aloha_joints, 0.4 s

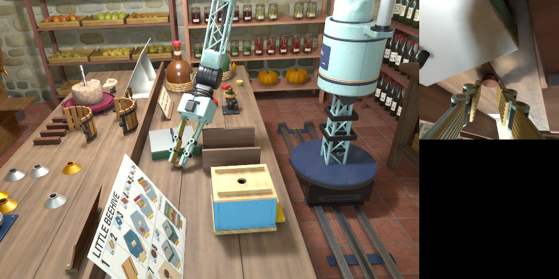R joints -31 72 91 -39 -33 14, 845 635 39, 37 63 -68, -86 50 0, 32. Torso joints 218. Base. Camera 717 1647 706, 1 -86 -50, -100 1 -4
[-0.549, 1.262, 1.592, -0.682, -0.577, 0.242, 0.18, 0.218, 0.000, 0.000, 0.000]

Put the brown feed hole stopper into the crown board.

[-0.554, 1.213, 1.623, -0.693, -0.562, 0.260, 0.13, 0.218, 0.000, 0.000, 0.000]
